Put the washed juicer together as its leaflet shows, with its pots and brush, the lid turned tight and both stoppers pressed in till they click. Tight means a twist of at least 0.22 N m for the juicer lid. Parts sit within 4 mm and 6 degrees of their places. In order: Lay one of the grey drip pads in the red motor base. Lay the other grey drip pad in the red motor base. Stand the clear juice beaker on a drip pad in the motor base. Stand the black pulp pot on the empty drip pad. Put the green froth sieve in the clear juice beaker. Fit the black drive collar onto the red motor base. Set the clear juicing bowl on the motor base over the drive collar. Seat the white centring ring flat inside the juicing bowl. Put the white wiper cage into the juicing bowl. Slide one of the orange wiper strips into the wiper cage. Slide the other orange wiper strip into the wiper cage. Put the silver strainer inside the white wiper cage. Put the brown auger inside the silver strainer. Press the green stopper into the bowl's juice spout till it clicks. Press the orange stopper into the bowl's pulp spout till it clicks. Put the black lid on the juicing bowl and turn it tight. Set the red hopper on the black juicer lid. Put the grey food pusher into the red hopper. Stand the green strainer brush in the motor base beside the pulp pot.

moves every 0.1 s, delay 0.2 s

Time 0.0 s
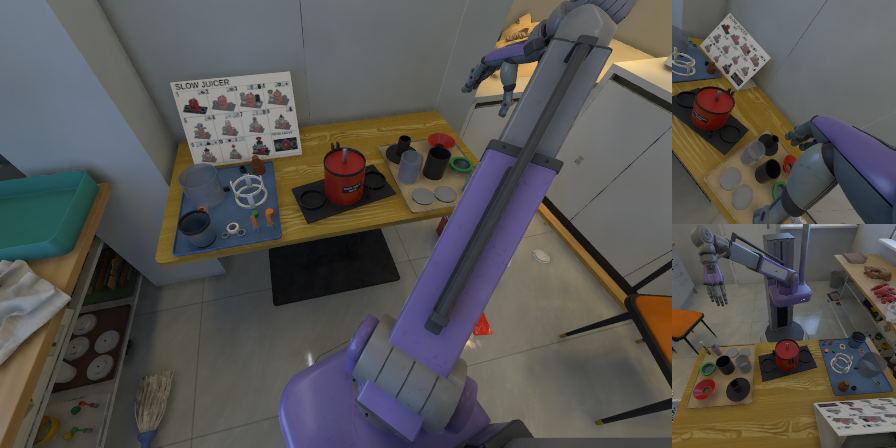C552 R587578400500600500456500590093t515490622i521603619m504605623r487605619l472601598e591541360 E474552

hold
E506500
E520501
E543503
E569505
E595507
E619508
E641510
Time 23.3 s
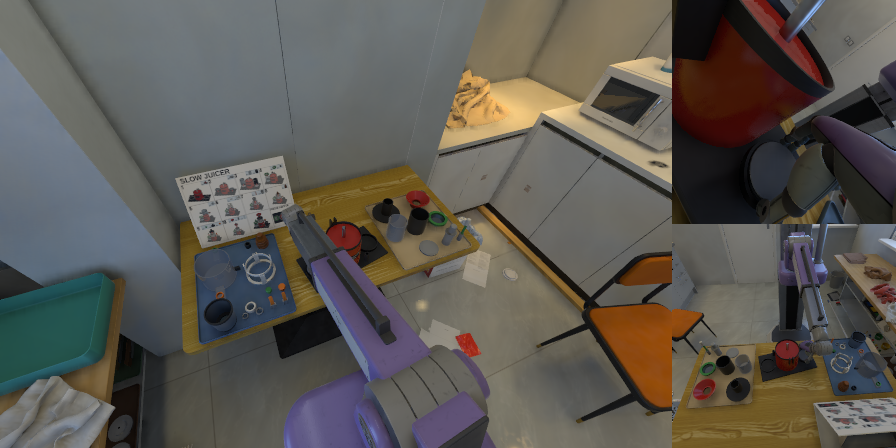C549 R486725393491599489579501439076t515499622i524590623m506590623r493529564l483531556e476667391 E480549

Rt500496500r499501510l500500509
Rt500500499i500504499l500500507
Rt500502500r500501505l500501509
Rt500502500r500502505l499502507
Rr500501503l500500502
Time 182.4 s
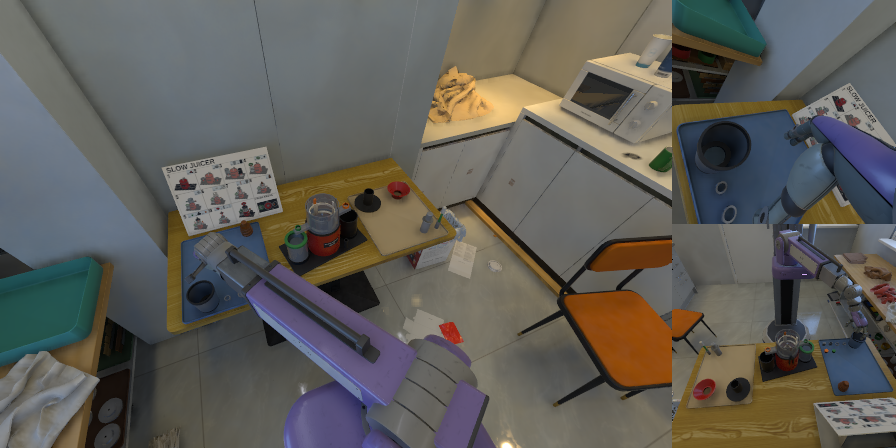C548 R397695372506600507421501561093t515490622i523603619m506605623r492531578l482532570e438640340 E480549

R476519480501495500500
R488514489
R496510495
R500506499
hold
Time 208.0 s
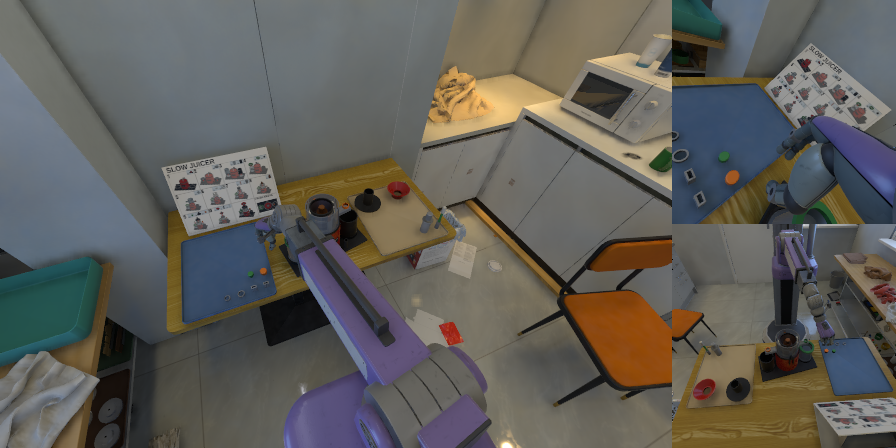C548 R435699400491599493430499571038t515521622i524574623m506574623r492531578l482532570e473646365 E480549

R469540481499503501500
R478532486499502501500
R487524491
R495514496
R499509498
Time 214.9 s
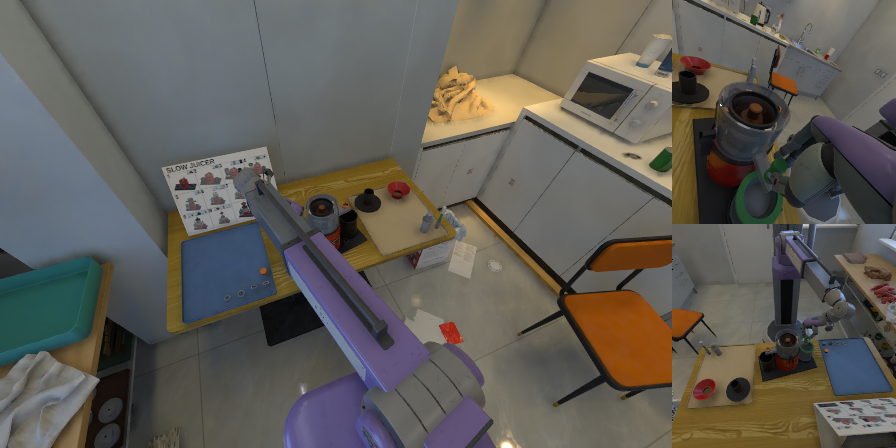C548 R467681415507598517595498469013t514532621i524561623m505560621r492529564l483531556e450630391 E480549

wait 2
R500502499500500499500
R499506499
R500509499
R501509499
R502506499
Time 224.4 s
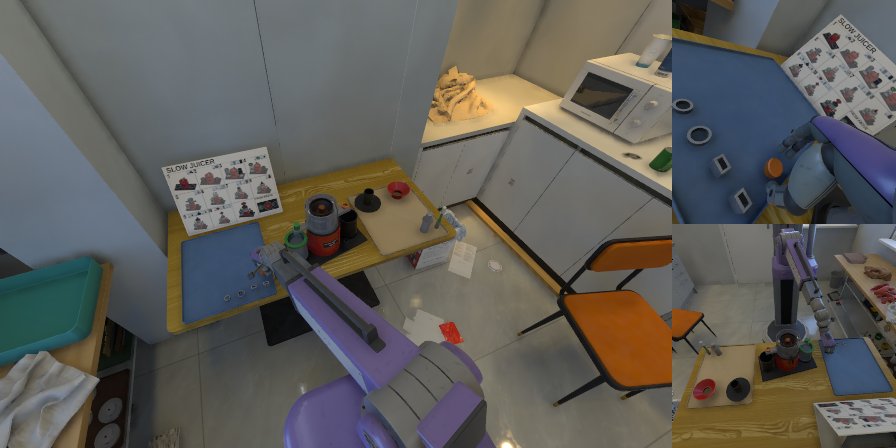C548 R432726394500600500433500574042t515520622i524576623m506576623r491531578l481532571e467666358 E480549

hold
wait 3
Rt500503500i500497500m500497500
Rt500506500i500494500m500494500
Rt500509500i500491500m500491500
Rt500510500i500490500m500489500
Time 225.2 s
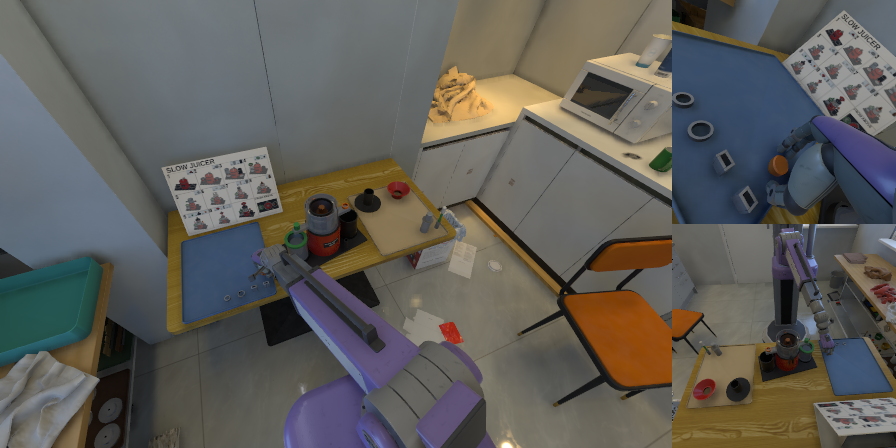C548 R432728394500600500433500574036t515522622i524573623m506574623r491531578l481532571e467667358 E480549

Rt500504500m500495500
Rt501504499i499498499m500498499r500500498l501500499
Rt501512496i499495499m500496498r501499496l502500497
Rt502520493i498492498m500492497l502499496
Rt502518494i499491498r500499496l502499496
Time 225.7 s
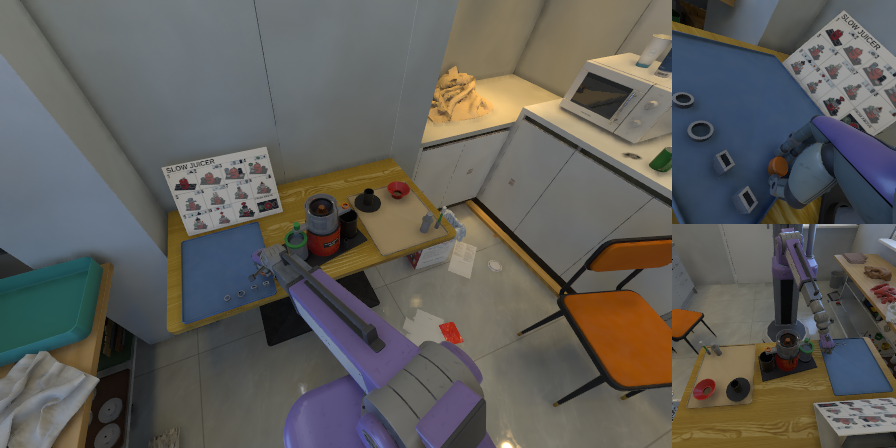C548 R432728394500600500433500574021t515530621i524566623m506565622r491531577l482532569e467667358 E480549

Rt502517494i498488497m499490497r500499496l502499496
Rr500499496l502500496
Rr500499496l501500496
Rt502518493r500499496l501499496
R501496500r500499496l500500497
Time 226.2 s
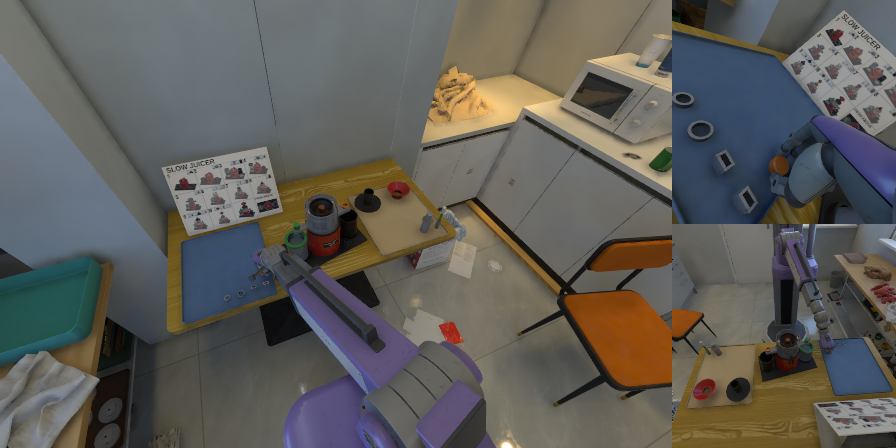C548 R432728394500600500433500574019t515531621i523566623m505564622r492529572l484531562e467667358 E480549

R501481500r500499496l500500497
R501463501r500499496
R505449502
R510443506500501501500r500500497l500501499
R519442511500503501500
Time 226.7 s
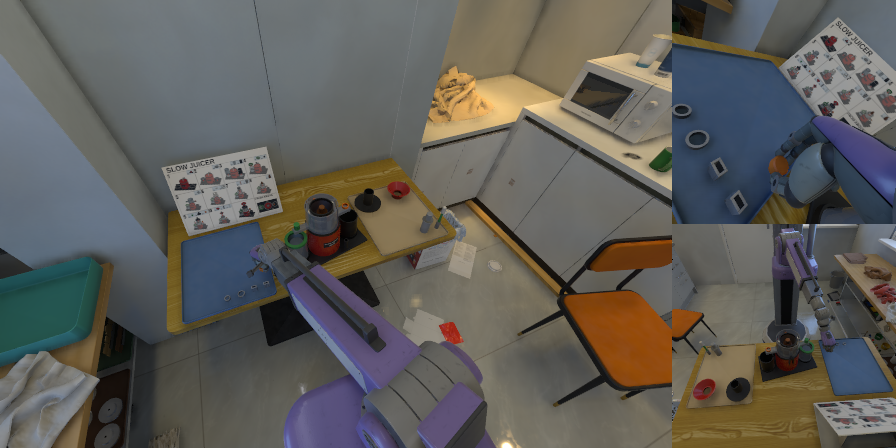C548 R432716395500600500433500574019t515531621i523566623m505564622r492528567l483530558e468658357 E480549

R526445515500505500500
R532449519500506500500r500501498
R534452521500507500500
R536453522500507500500
R537454522500507500500r499500498l501500500
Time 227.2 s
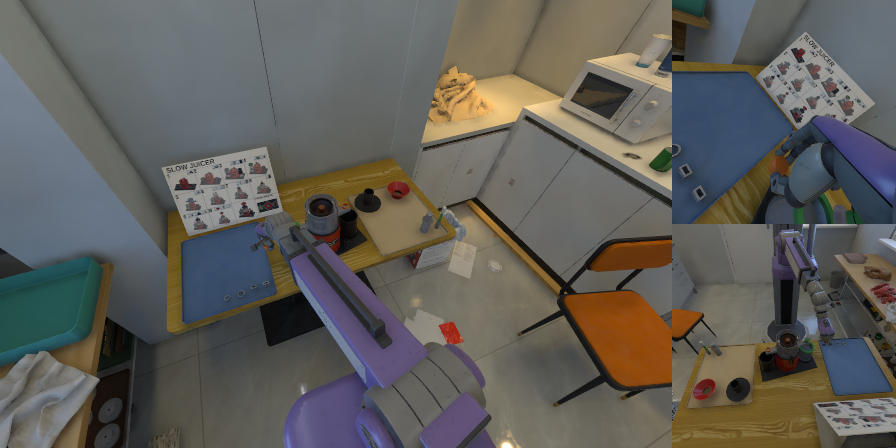C548 R444691402499600500439499579019t515531621i523566623m505564622r492529565l483531557e477636361 E480549

R538455523500507500500t501517493
R539457524501507500500
R542459526501508499500
R544463527501508499500
R546469528500509500500
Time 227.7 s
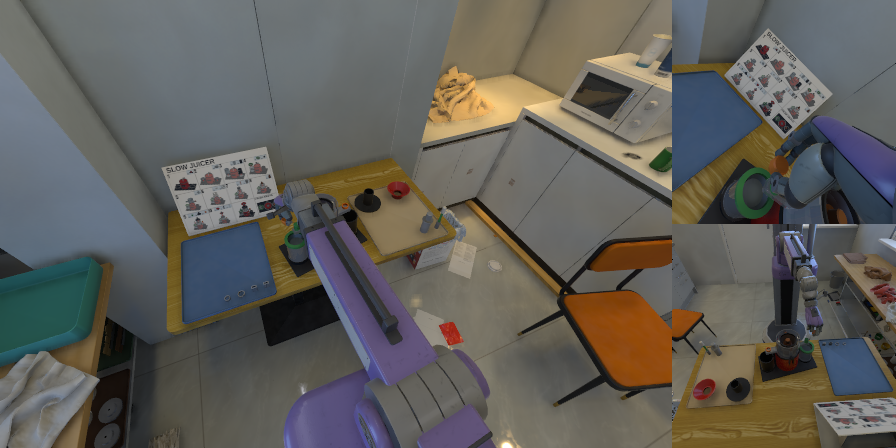C548 R462669413499600501449499586019t515531621i523566623m505564622r492529564l483531556e490619368 E480549

R548474529500509500500
R550481531500510500500
R551488532501510499500
R552496532501510499500
R552502532501510500500
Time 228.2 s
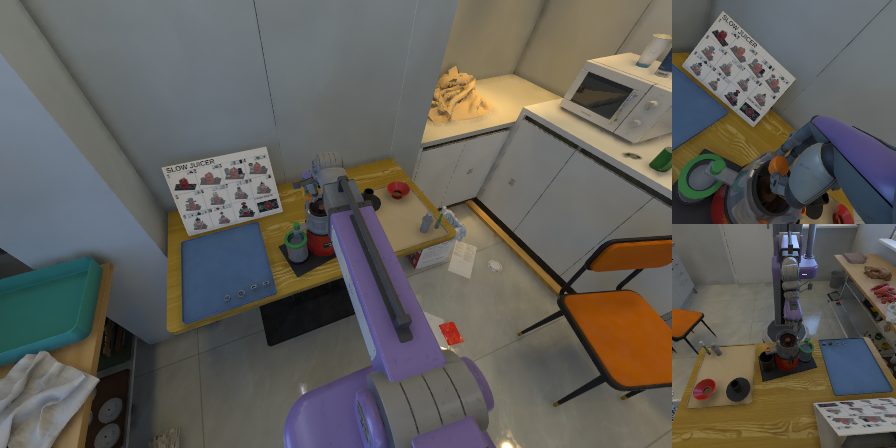C548 R485658428499600501463499593019t514531621i523566623m505564622r492529564l483531556e506610379 E480549

R549508530501509500500
R543514527501508500500
R533522520501506499500
R524528514501505499500
R514532507
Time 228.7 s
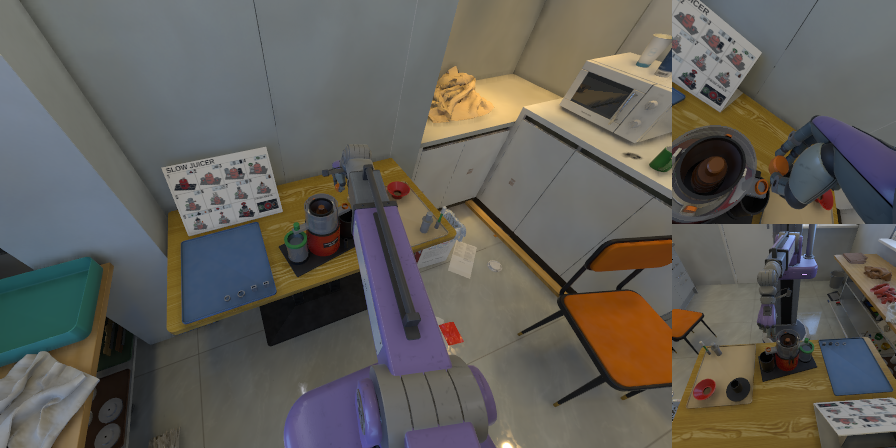C548 R507663442499600502476498597019t514531621i523566623m505564622r492529564l483531556e520614389 E480549

R505531503t501517494m501491496
R501529500
R500524499
R501517499t501514496i499490498m500492497
R500510499t501511497i500493499m499494498
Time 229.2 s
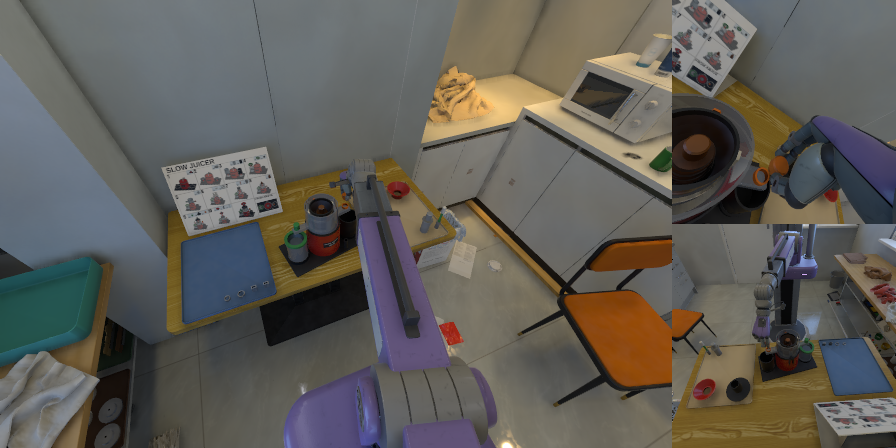C548 R510678444500600502479498598019t514531621i523565623m507564622r492529564l483531556e522626391 E480549

R500504499
Rt501512496
hold
hold
R501499500t502513496i498493498
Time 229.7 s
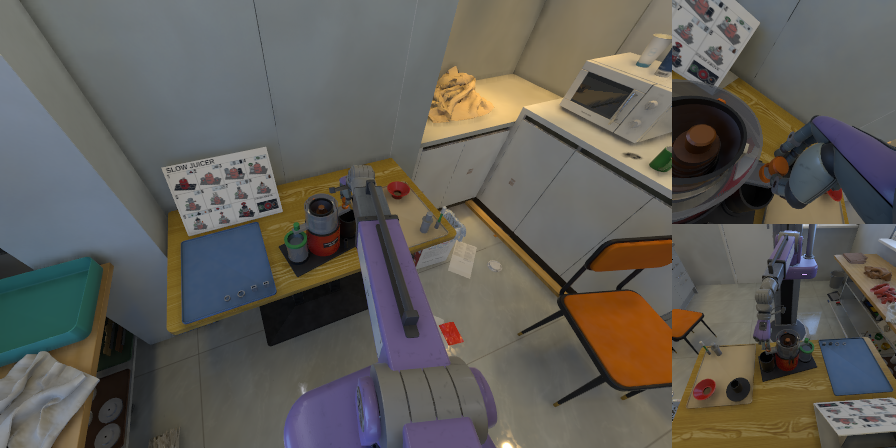C548 R510681444500600503479497598019t513530621i524565623m506564622r492529564l483531556e522629391 E480549

Rt503515496i498491498m500492497
Rt503515495
Rt503516495
Rm500492497
R500501499i499490498
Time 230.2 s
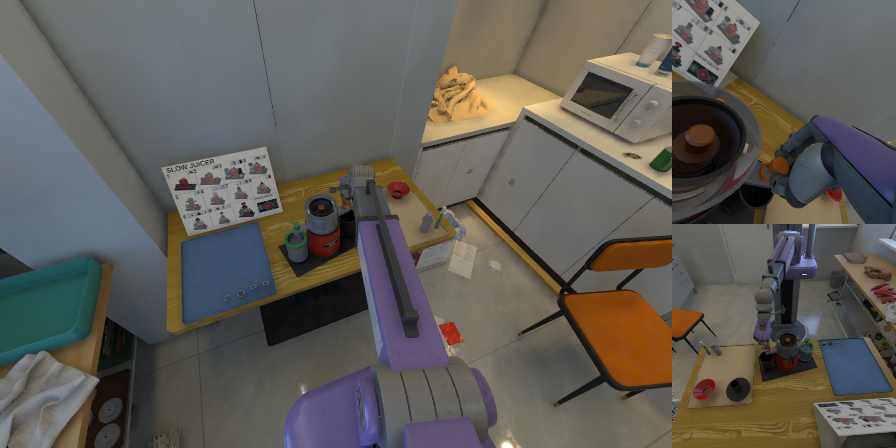C548 R510681444500600502479498598019t514530622i524565623m506564622r492529564l483531556e522629391 E480549

R500505498499501501500t502517494m500491497
R500508498
R501510498t503518494
R501508499
Rt503519493i498489497
Rm500490496
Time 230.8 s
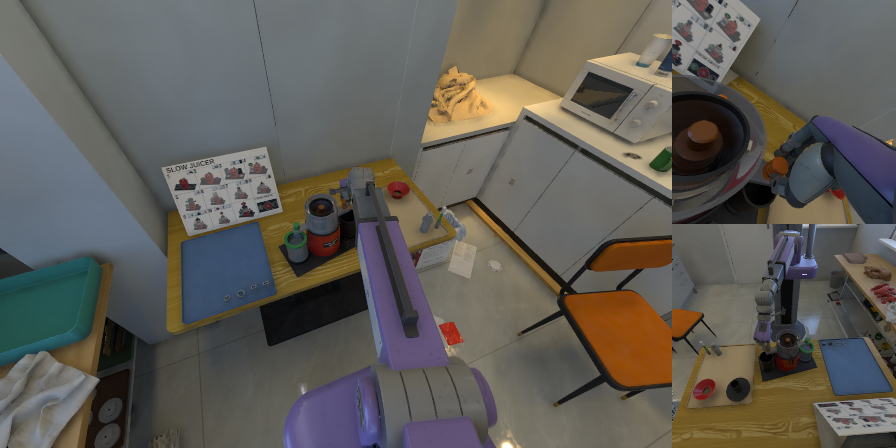C548 R510684443499600502480498598019t514531622i525565623m506564623r492529564l483531556e522632391 E480549

hold
Rt503520493
R500500499t504524490i497487496m499488494
R498501498t506534483i496481494m499482492l501500501
R497503497t506535481i496480493m499482491
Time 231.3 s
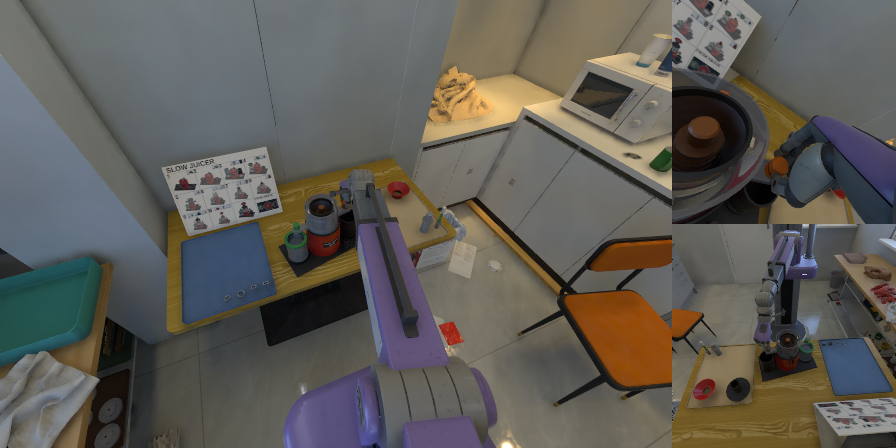C548 R510685443499600502480498598018t514531622i525564623m506564623r492529564l483531556e522632391 E480549

R496504497t506537480i497478493m499481491
R495506496
R495508496t507535481m499480490
R494510496t508532484i496481494m500482492
R495511496t507529486i496484495m501483493
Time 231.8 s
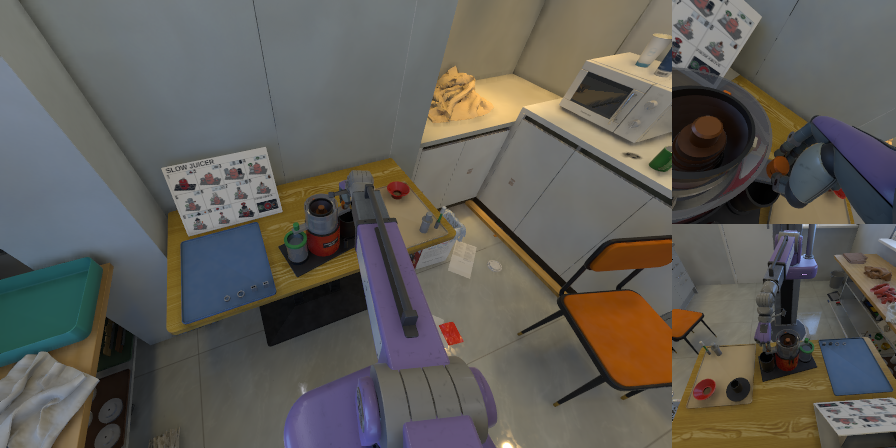C549 R510689439499600502479498598016t512533621i525564623m505564622r492529564l483531556e523636387 E480549

R495512496499499500500t507527487i496485495m501484493
Rt507526488
Rt507525489i497485496m501484494
Rt508528487i498483495m501482493
Rt509531484i498480494m501480492
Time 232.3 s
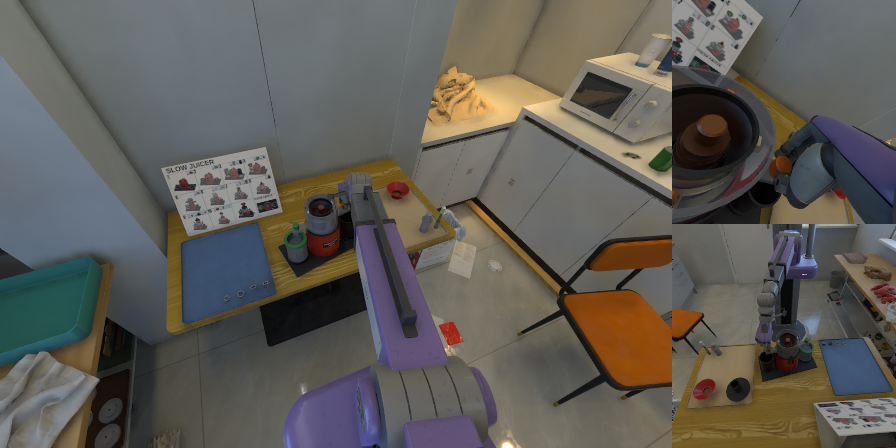C549 R509689439500600503478497598017t510534620i523565623m504566622r492529564l483531556e522637387 E480549

Ri497480494
R496508498
R499504500t509531484m501479492
R501501501
R503498502
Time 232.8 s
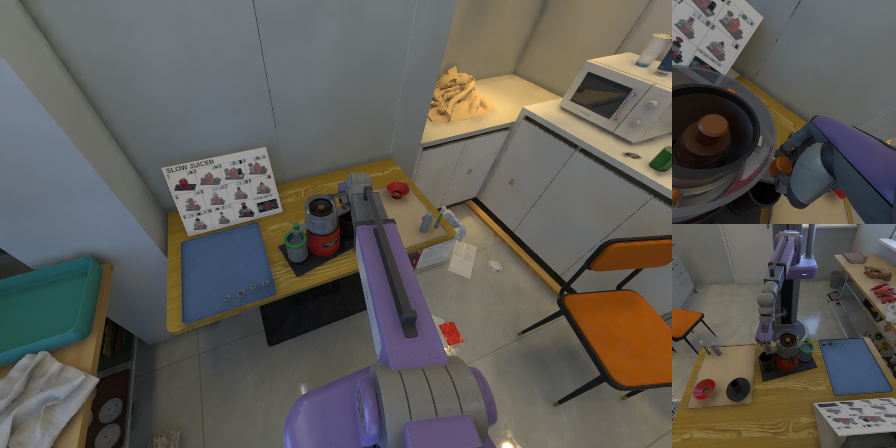C549 R510689439500600503478497598016t510534620i524564623m504566622r492529564l483531556e522637387 E480549

R503496502t509530485i497482494m501481492
R502493501t508528487i497484495m501483493
R501492500t507526488i496485495m501484493
Rt506524489i496487496m501485494
Rt505523490m501486495
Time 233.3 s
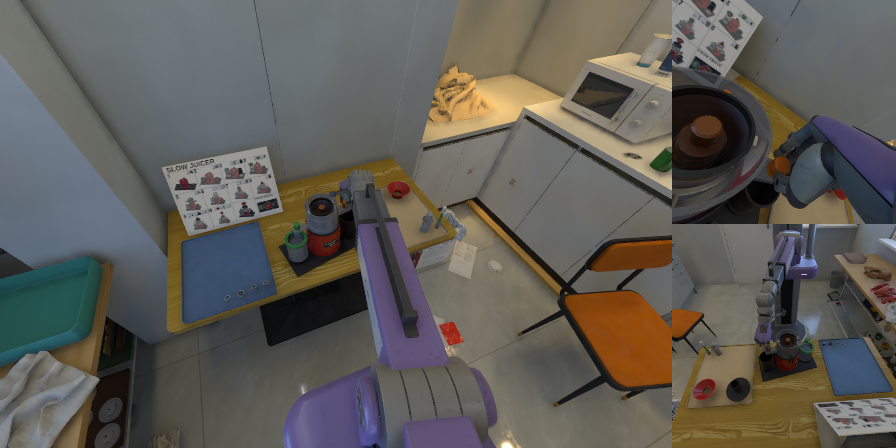C548 R510684443499600502479498598016t512533621i525564623m505565623r492529564l483531556e522631391 E480549

hold
Rt505524490
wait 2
R501501500t502513495i499493498m500493497r500500499l500500501
R502503500t500501500i500501500m500501500r500500499l500500499
R502504500t500499500r499500500l501500500
R501502500r499500500l501500500
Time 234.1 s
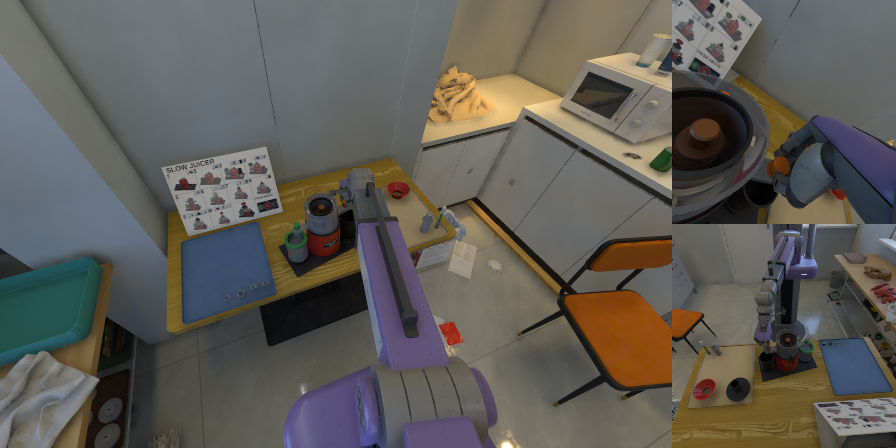C548 R510684443499600502479498598018t512532621i525565623m505566623r492529564l483531556e522632391 E480549

R500501500t500500499i499500500m500501500r500500501
Rt500499500i500501500r501500500
Rt500496500i500505500m500505500l500500501
Rt502490500i500509500m500508500r500500504l500500506
Rt503492501i499507500m501506500r499502509l500500510
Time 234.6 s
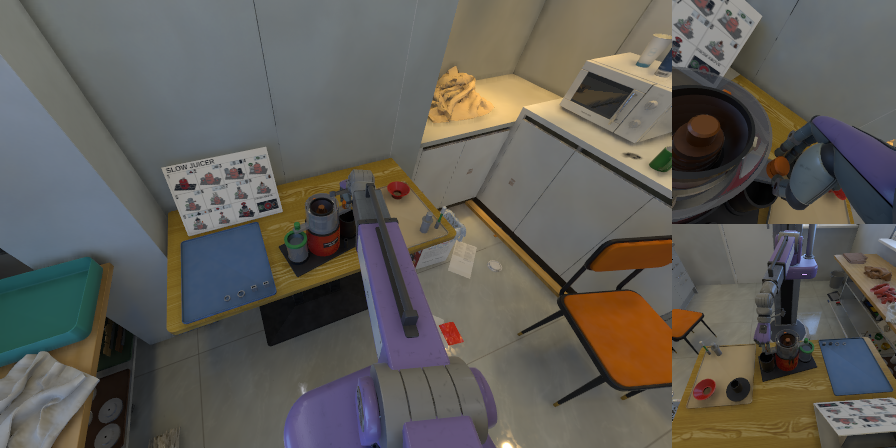C548 R510685444499600502479498598024t512529621i525568623m505569623r492528565l483531556e522633391 E480549

Rt503496501i499503500m501501500l500500506
Ri499499500r499501504l500500506
R501493499r500501503l500500504
R501482499r500501503l500500504
R501473499r500501503
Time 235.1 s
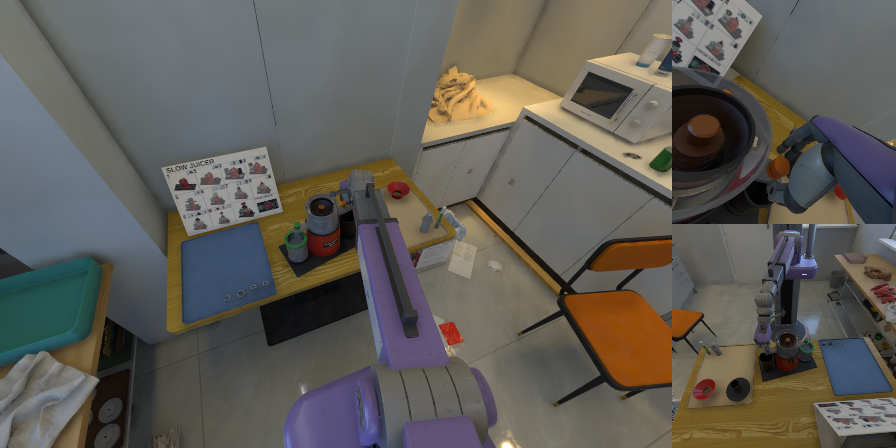C548 R510685444499600502479498598036t515522622i524573623m506573623r491530574l482530566e522632391 E480549

R500470499l500501502
R500477499l500501502
R500487500r500500501
R501496500l500501502
hold
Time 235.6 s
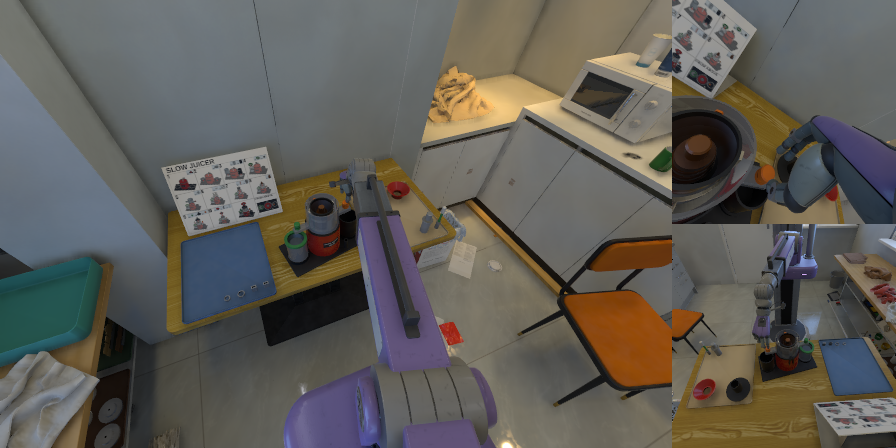C548 R510674443499600502479498598036t515522622i524573623m506573623r491531578l482531569e522623391 E480549

hold
B500499500
B500493500
B500482500
B500468500
B500456500
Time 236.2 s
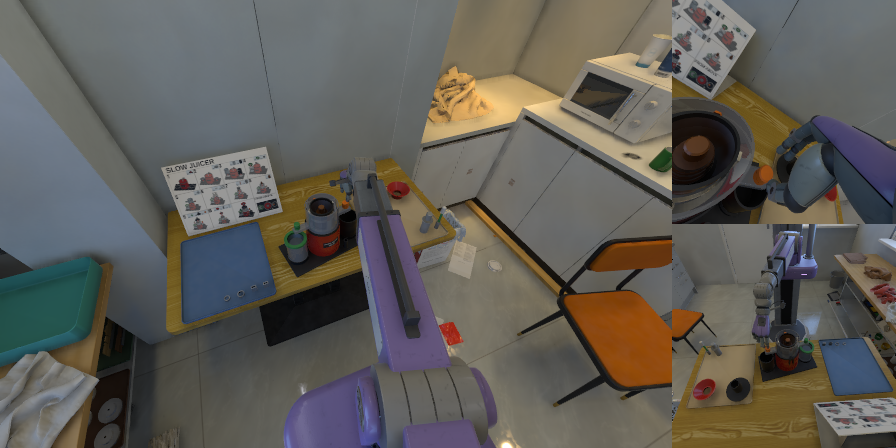C548 R511674444500600502479498598036t515522622i524573623m506573623r491531578l482532570e525623392 E480549

B500446499
B500439499
B500435500
B500434500
B500436499
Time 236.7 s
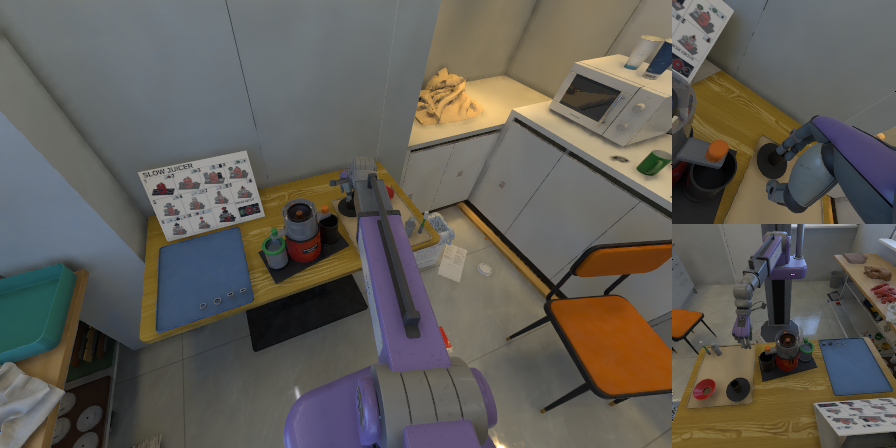C549 R514676443499600502480498598036t515522622i524573623m506573623r491531578l482532570e529625392 E480549

B500441499
B500449500
B499459500
B499472500
B500485500
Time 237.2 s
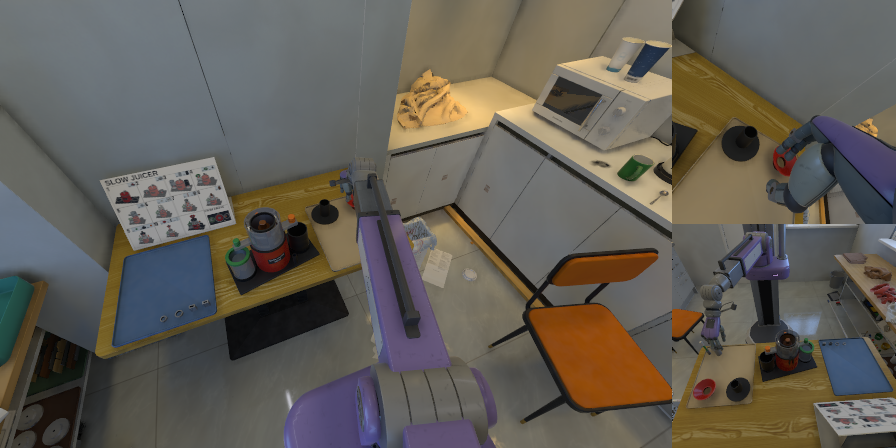C548 R513674444499600502478498598036t515522622i524573623m506573623r491531578l482532570e527623393 E480549

hold
hold
hold
hold
hold
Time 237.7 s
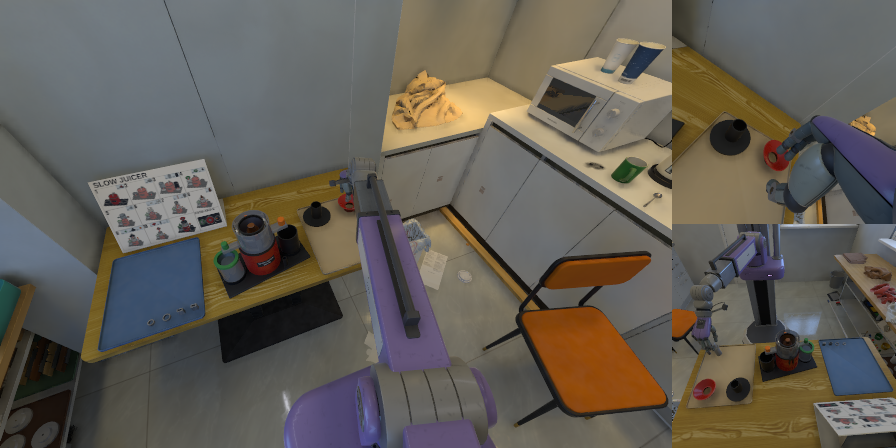C549 R510678439499600502479498598036t515522622i524573623m506573623r491531578l482532570e522627387 E480549

E512502
E538506
E569510
E590512
E588512
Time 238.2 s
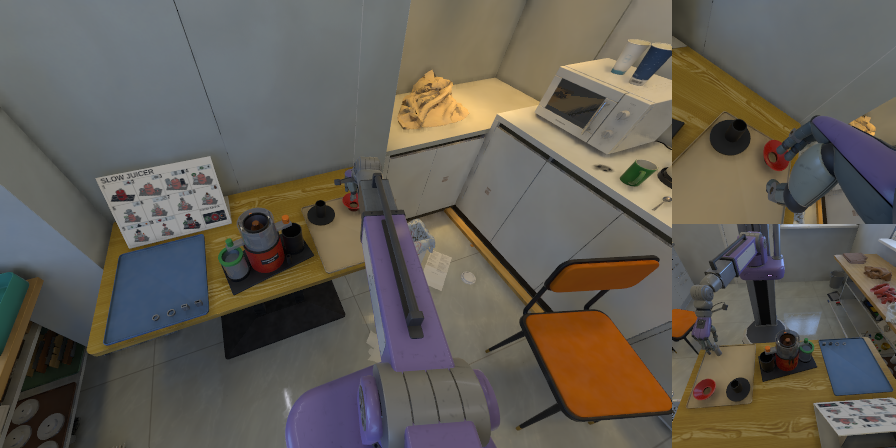C549 R514677439499600502481498598036t515522622i524573623m506573623r491531578l482532570e526627387 E484550

E564508
hold
hold
hold
hold
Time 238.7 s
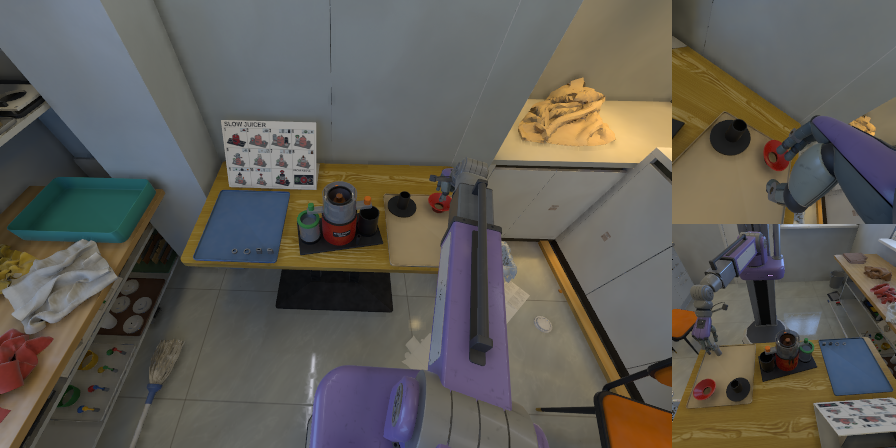C552 R591674421500600502520498598036t515522622i524573623m506573623r491531578l482532570e581623368 E505552

hold
hold
R495508511498498500500m500501500
R489518523496497501500t500496500i500504500m500504500
R484527535495495501500t500493500i500508500m500508500
R482530538494495501500t500490500i500510500m500510500
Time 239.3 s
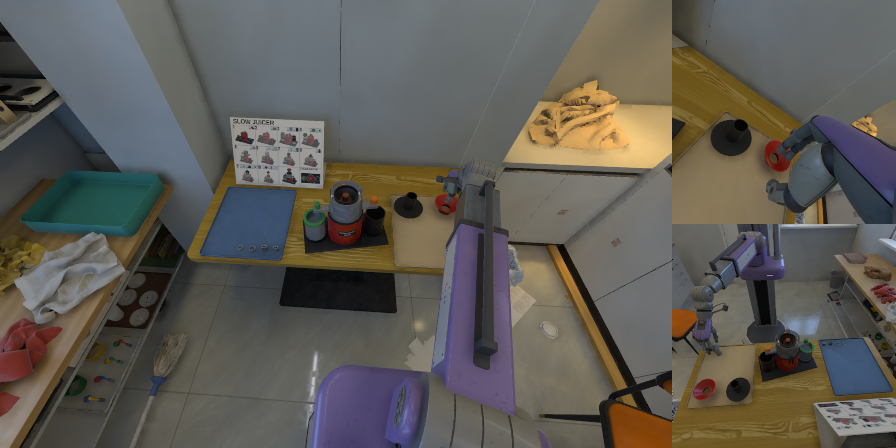C552 R596676424500600499520501598038t515521622i524574623m506574623r491531578l482532570e587624373 E505552

R482531540494495501500t500491500i500508500m500508500
R481531540494495501500
R481531540494494501500
R481530539494494501500
R483528536494495501500
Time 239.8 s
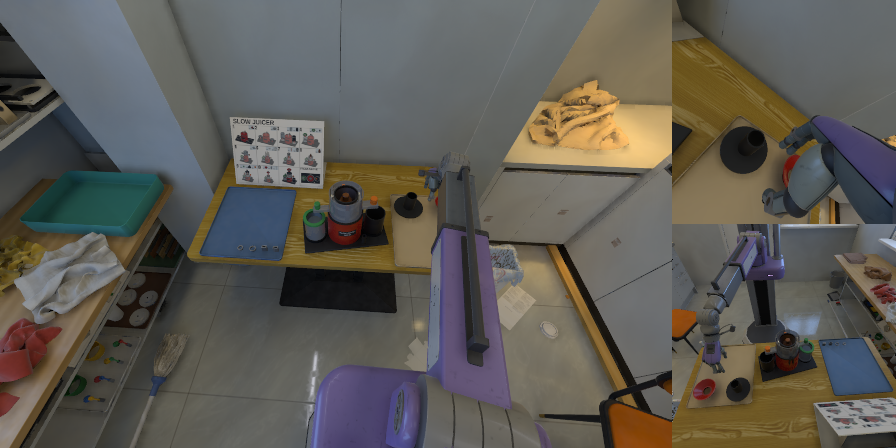C552 R587691443499599488511512599059t515510622i524584623m506585623r491531578l482532570e583635397 E505552

R485526531495496500500
R490520522497497500500
R494515511
R498510503
R500506500
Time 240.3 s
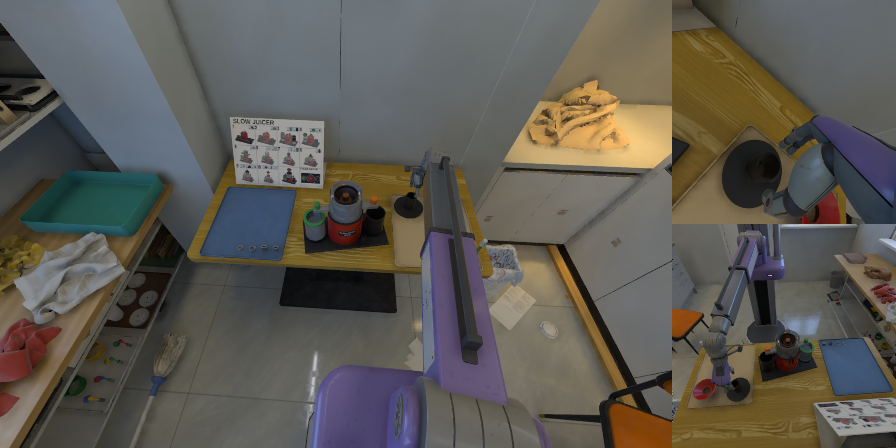C552 R581703456499598480505520598060t515510622i524585623m506585623r491531578l482532570e579644414 E505552

R501503500
R501500499
hold
hold
hold
R501508500
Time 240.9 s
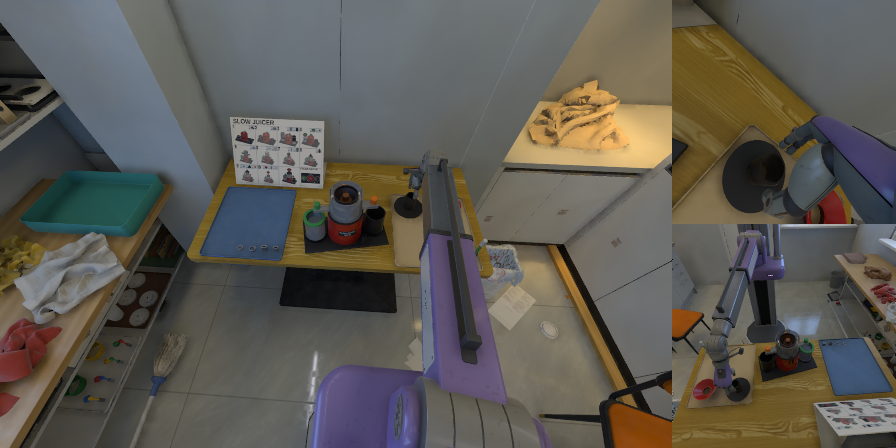C552 R581705456499598481505519598060t515510622i524585623m506585623r491531578l482532570e579646414 E505552

R501517500
R501522500
R500520499
R500514499
R500510499
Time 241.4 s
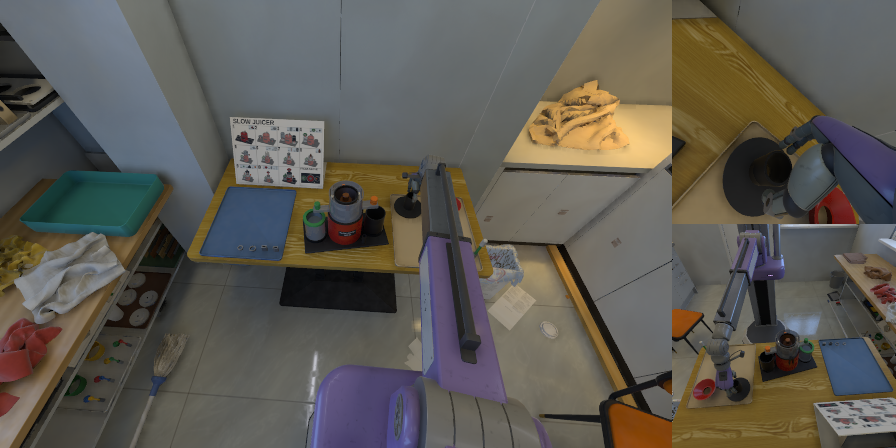C552 R581712457499598481505519598060t515510622i524585623m506585623r491531578l482532570e579652415 E505552

hold
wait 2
Rt500502500i500499500m500498500
Rt500506500i500495500m500494500
Rt500509500i500492500m500491500
Rt500511500i500490500m500489500
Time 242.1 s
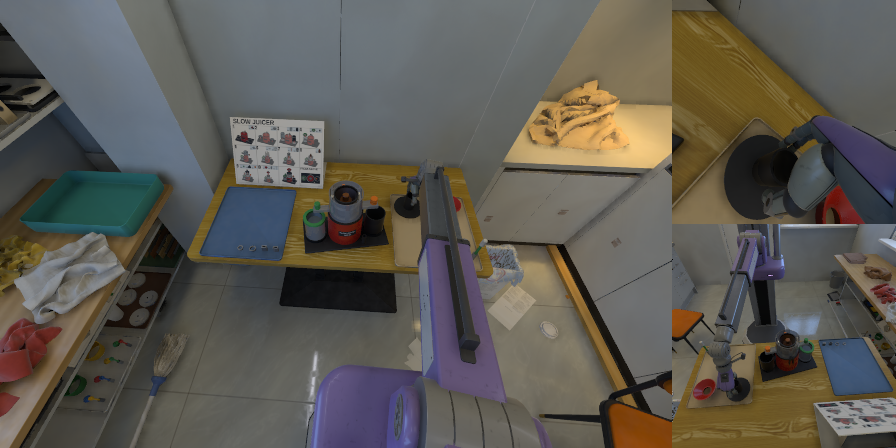C552 R581715457499598481505519598058t515511622i524584623m506584623r491531578l482532570e579655415 E505552

Ri500496500m500494500
Rt500494500i500496500m500498500
Rt501503498i500495499m500494498r500500499
Rt502522493i499487498m499486495r500499496l501500497
R500499499t504539486i498480496m499479492l502499496
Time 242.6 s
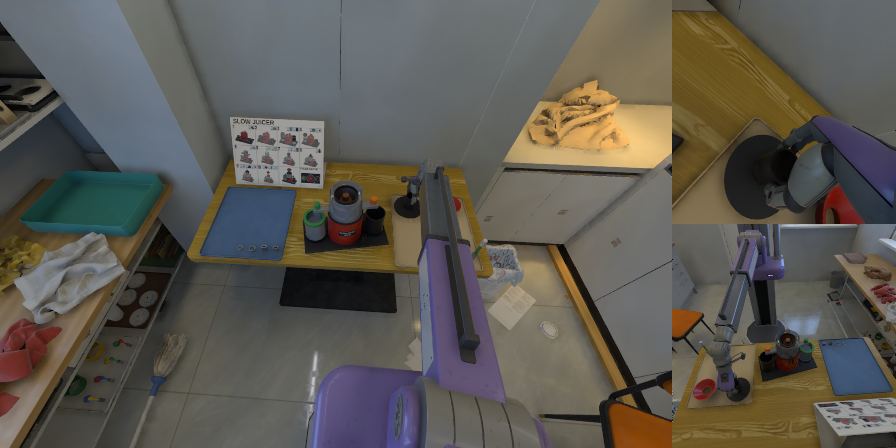C552 R581715457499598481505519598045t515515623i524575623m506575624r491531578l482532570e579655415 E505552

Rt504540484i498478495m499478491r500499496
Rt504541483i497475494m499476491r500499496l502499496
R500499499500499500500r500499496l501499496
Rt504537486i497477495m500478492r500499496l501499496
R501499499t503532489i498482496m501482494r500499496l501500496
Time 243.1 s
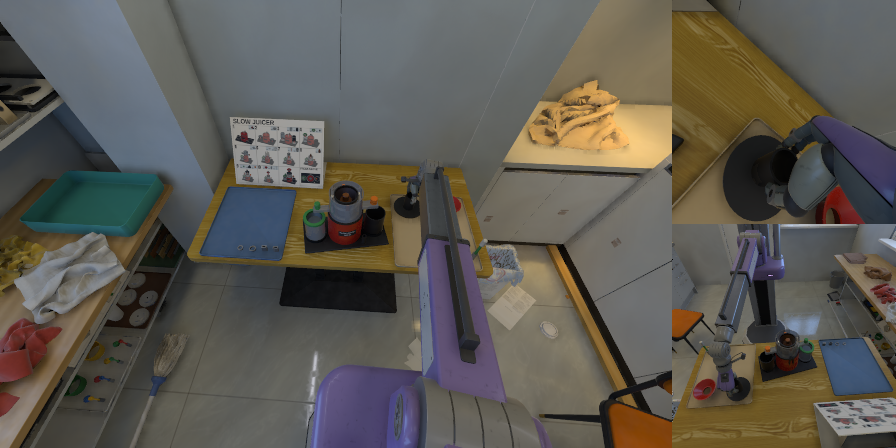C552 R581715457499598481505519598039t515518622i524573623m505572623r492530574l483531565e579655415 E505552

Rt502525493i499486497m501486496r500499496l501500497
Rt501518495i499489498m500490497r500499496l501500497
R499490498t500511498i499493499m500493498r500499496l500500498
R497474498500499500500t500508499i499494500m500494499r500500496
R490458495500495500500t500511498i499494499l500501499
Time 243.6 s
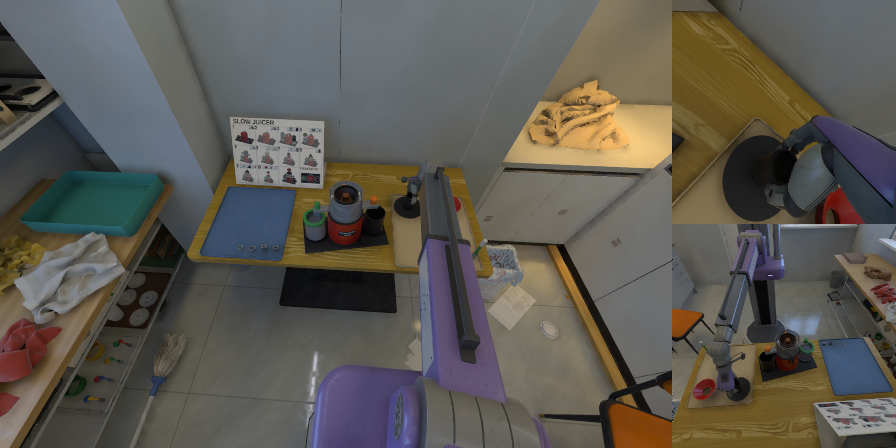C552 R581715457499598481504519598040t515517622i524572623m506572623r492528568l484530559e579654414 E505552

R481450490500490501500t501518496i499491498m500491497r500500497
R473448486500487501500t501520496i499491498m500490497r500500497
R469448485500485500500t502523494i499488498m500488496
R468448485500484500500t503530491i498485497m500485495
R468449485499484500500t503531491i498484497
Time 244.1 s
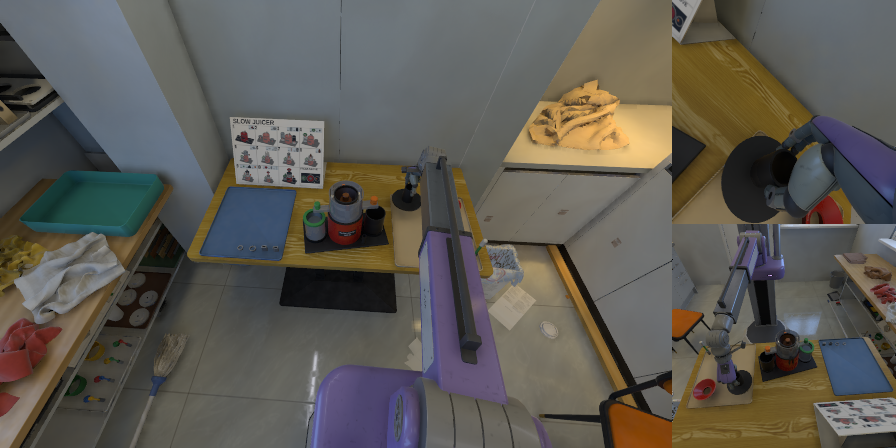C552 R573695453501598482491518598040t514516622i524572623m506571623r492528565l483531557e573635410 E505552

R468449484499484501500t502529492
R467450484500484501500t502528492i498485497
R465451483500482501500t502526493i498486497m499487495
R463453482500481500500t502523495i498488498m499488496
R460456481499480500500t502521495i499489498m500489496
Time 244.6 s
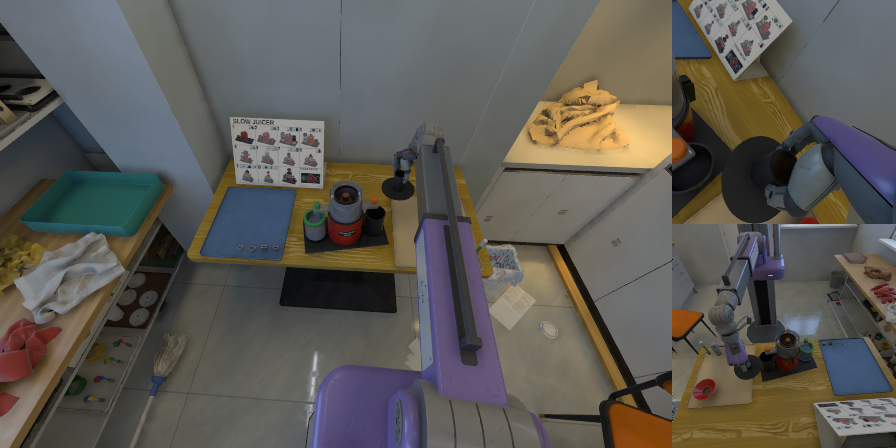C552 R558671446507598483466518592039t514517622i524572623m506571623r492528565l483531557e564615404 E505552

R457460480499479500500t502520496i499490498m500490497
R453465478499477501500t502519496
R451472476500476501500t502518496
R448480474500474501500t502521495
R446487474500473501500t502524494i498488498m500488496
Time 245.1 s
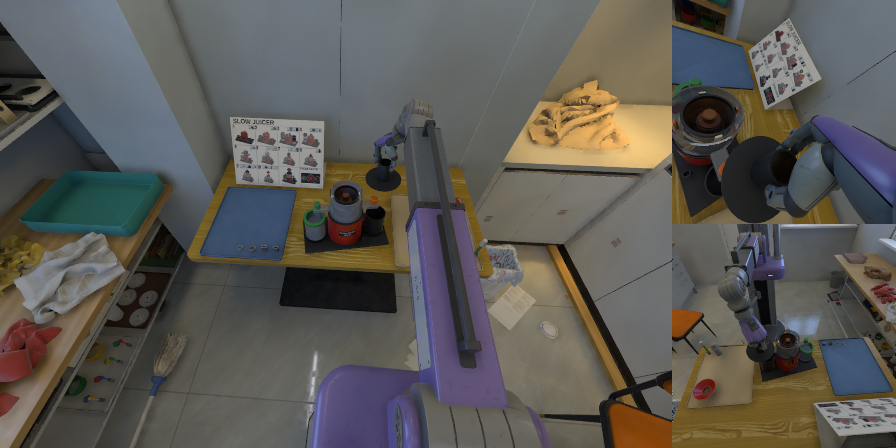C552 R537652436513598486436519574040t514516622i524572623m506571623r492528565l483531557e549599399 E505552

R447494474499473501500t502526494i498487498m500487496
R448499475499474500500t502526493i498486497
R459505480499480500500
R476513488500488501500t502524494i499487498
R492515495
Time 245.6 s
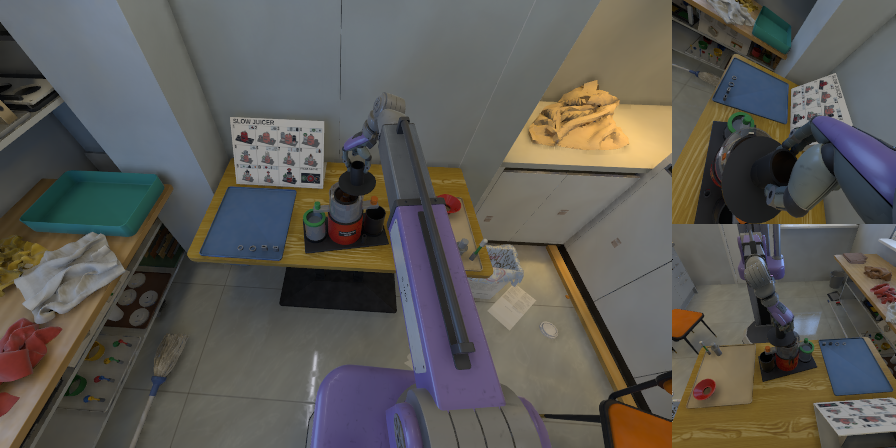C552 R513649425518598493411519541039t515517622i523572623m506571623r492528565l483531557e531598395 E505552

R500512498
R501506499t501522495i498488498m500488496
Rt501519496i498489498m500489497
Rt501518496i499490498m500490497
Rt501517496m500491497
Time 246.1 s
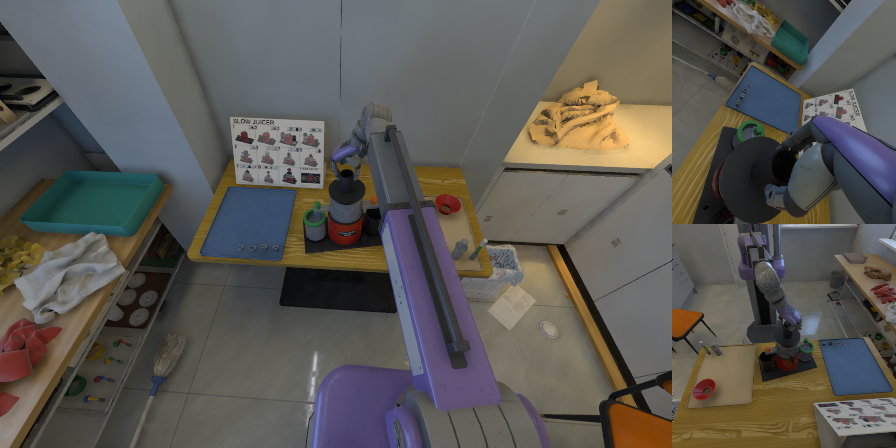C552 R509654423517598494408518535040t515517622i524572623m506571623r492528565l483531557e530602395 E505552

Rt501516497i499491499
Rt501518496i498490498
Rt502521495i498489498m499489496
hold
hold
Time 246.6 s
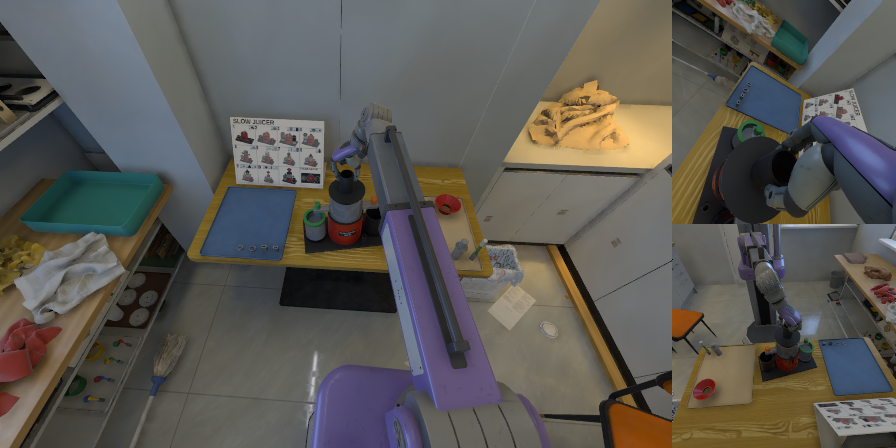C552 R509654423517598494408518535040t515516622i524572623m507571623r492528565l483531557e530602395 E505552

Rt502523495i499488498
Rt502524494m500488496
hold
Rt501523494
hold
Rt501522495m500489497
hold
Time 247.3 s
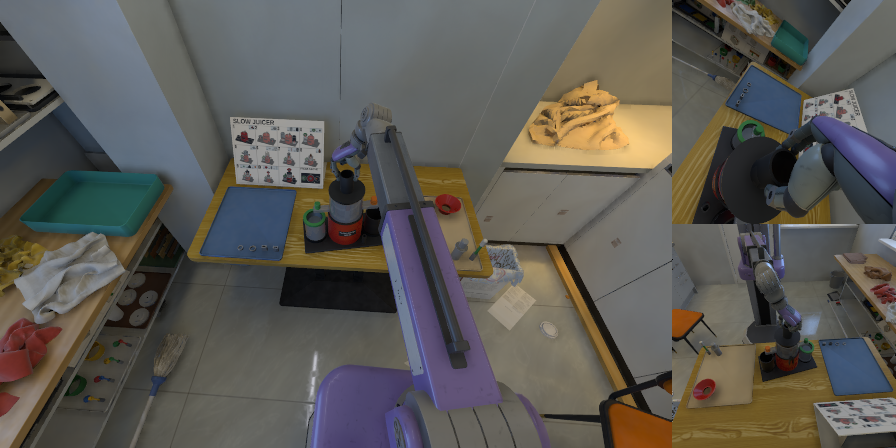C552 R509654423517598494408518535040t515517622i524572623m506571623r492528565l483531557e530602395 E505552

hold
R502501499500500502500t502520495i498489498
R503503500501500503500
R503506500501500503500t502519496m500490496
R502506499
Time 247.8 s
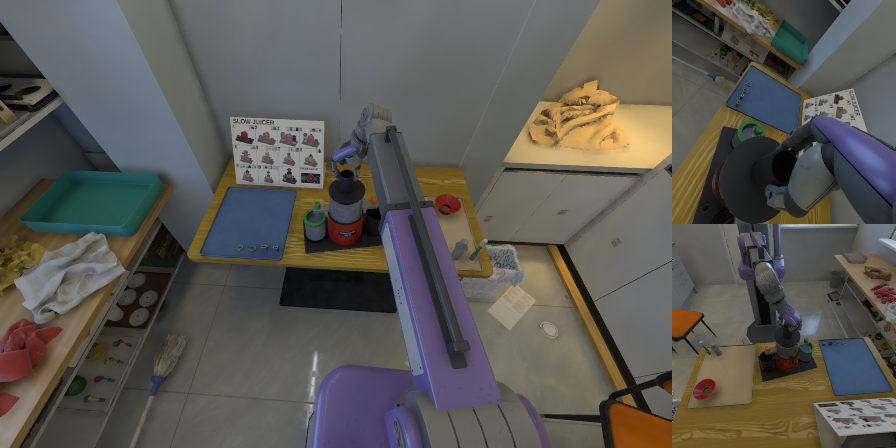C552 R509655423516599494408517535040t514517622i524572623m506571623r492528565l483531557e531603395 E505552

R501504498t502520496
Rt502521495m500489497
Rt502523494i498487497m499488496
Rt502524494
hold
